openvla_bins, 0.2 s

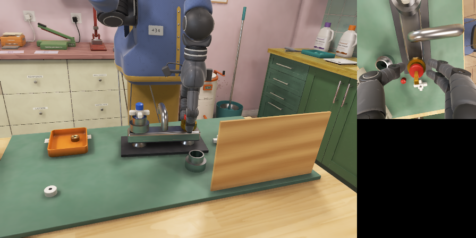R 31 2 759, -7 91 41, -1 -41 91, 52, tips 0 -38 176, 15 36 178, -15 37 178. Base. Camera 410, 6 -91 -41

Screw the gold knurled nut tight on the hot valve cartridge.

128 129 128 133 61 98 77 128 131 129 128 123 128 128 123 128 128 128 128
